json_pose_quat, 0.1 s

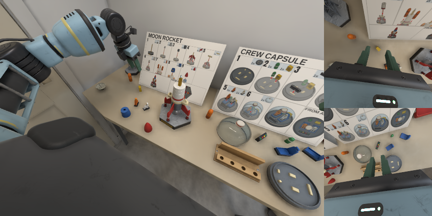R 548 -240 248, 26 0 -97, 0 -100 0, 18. L 602 426 151, 29 -5 -95, -18 -98 0, 44. Base. Camera 197 38 442, 57 32 -75, 49 -87 0
{"right": {"position": [0.548, -0.240, 0.248], "rotation": [0.002, -0.991, -0.001, -0.132], "gripper": 0.018}, "left": {"position": [0.602, 0.426, 0.151], "rotation": [0.012, 0.984, -0.090, 0.150], "gripper": 0.044}, "base": [0.000, 0.000, 0.000]}

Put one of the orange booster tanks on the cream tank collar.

{"left": {"position": [0.617, 0.476, 0.124], "rotation": [0.000, 0.990, -0.023, 0.139]}}
